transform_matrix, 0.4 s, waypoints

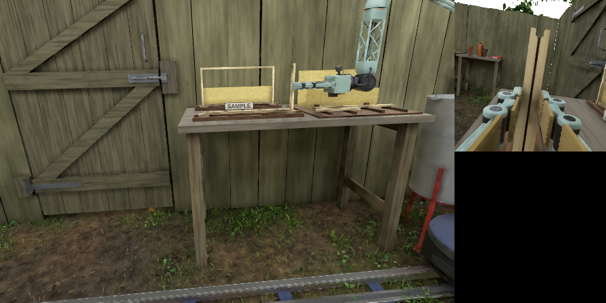R 708 -577 946, 97 -25 -2, -25 -97 0, 26. Base. Camera 1434 490 1007, -31 -90 -30, -94 33 -3
matrix: 0.018 -0.248 0.969 0.708 -0.003 -0.969 -0.248 -0.577 1.000 0.002 -0.018 0.946; gripper: 0.026
base: 0.000 0.000 0.000

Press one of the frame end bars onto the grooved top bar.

matrix: 0.031 -0.248 0.968 0.708 -0.009 -0.969 -0.248 -0.576 0.999 -0.001 -0.032 0.933; gripper: 0.000
